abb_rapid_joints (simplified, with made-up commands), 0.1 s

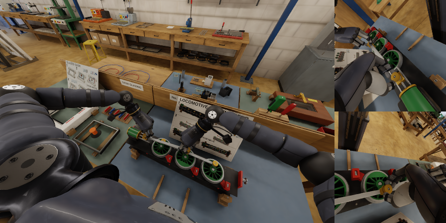R joints 71 16 -89 91 107 -74 -75, 383 45 180, 0 0 -100, -80 60 0, 18, tips 15 31 124, 24 64 125, 6 64 125, -10 42 57, -22 41 51. L joints 79 80 -103 115 117 -56 -82, 358 284 182, 1 0 -100, 17 98 0, 13, tips 11 -34 123, 23 -64 126, 6 -59 124, -10 -41 57, -22 -41 52. Torso joints 851. Base. Camera 126 34 721, 60 30 -74, 45 -89 0
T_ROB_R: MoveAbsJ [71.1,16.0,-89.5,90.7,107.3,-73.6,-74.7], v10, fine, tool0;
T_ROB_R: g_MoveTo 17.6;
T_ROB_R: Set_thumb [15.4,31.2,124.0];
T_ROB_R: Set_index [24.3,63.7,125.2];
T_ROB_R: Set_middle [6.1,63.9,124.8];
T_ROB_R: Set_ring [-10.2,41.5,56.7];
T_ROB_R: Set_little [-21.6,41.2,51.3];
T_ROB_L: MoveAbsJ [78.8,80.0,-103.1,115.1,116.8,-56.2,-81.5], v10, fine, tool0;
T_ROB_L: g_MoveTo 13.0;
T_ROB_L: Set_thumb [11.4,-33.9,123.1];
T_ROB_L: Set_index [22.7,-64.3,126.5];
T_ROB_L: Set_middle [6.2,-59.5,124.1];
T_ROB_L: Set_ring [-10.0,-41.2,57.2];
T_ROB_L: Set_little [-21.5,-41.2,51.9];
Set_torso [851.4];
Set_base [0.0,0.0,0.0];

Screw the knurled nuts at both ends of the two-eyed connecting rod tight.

T_ROB_R: MoveAbsJ [70.0,22.7,-89.8,100.3,97.6,-59.7,-49.5], v400, fine, tool0;
T_ROB_R: g_MoveTo 2.4;
T_ROB_R: Set_thumb [16.1,42.5,120.9];
T_ROB_R: Set_index [22.9,56.2,123.1];
T_ROB_R: Set_middle [6.3,57.1,122.1];
T_ROB_R: Set_ring [-10.4,42.3,55.8];
T_ROB_R: Set_little [-21.2,41.1,51.5];
T_ROB_L: MoveAbsJ [78.4,72.5,-101.4,109.7,118.0,-71.5,-98.8], v300, fine, tool0;
T_ROB_L: g_MoveTo 17.2;
T_ROB_L: Set_thumb [15.4,-30.3,124.3];
T_ROB_L: Set_index [23.5,-62.4,124.8];
T_ROB_L: Set_middle [6.2,-62.4,125.1];
T_ROB_L: Set_ring [-9.7,-40.5,63.7];
T_ROB_L: Set_little [-21.5,-39.8,56.8];
Set_base [-0.5,0.0,0.1];
